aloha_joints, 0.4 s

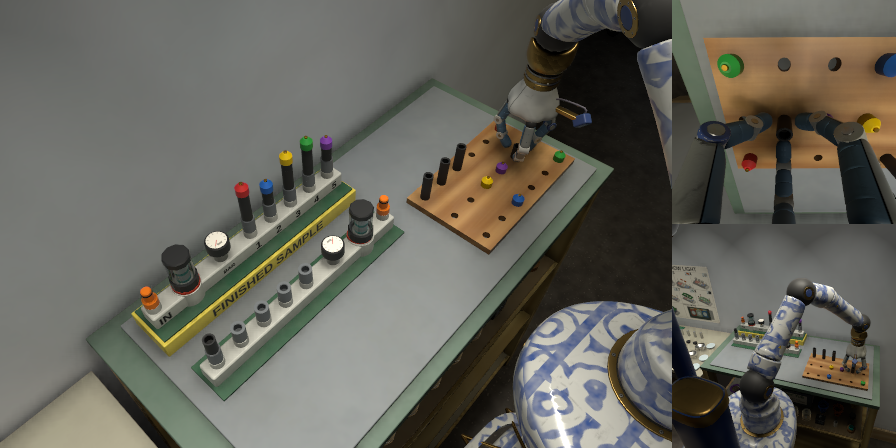R joints 12 39 -26 97 22 49 -113, 483 -253 49, 1 0 -100, 41 91 0, 29, tips 0 -23 147, 19 11 147, -20 11 147. Torso joints 526. Base. Camera 123 524 770, 48 -42 -77, -66 -75 -1
[0.215, 0.685, -0.451, 1.685, 0.382, 0.853, -1.975, 0.21, 0.000, -0.023, 0.147, 0.019, 0.011, 0.147, -0.020, 0.011, 0.147, 0.526, 0.000, 0.000, 0.000]

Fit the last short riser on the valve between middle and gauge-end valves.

[0.214, 0.684, -0.451, 1.687, 0.382, 0.851, -1.974, 0.14, 0.000, -0.018, 0.147, 0.015, 0.009, 0.147, -0.015, 0.009, 0.147, 0.526, 0.000, 0.000, 0.000]
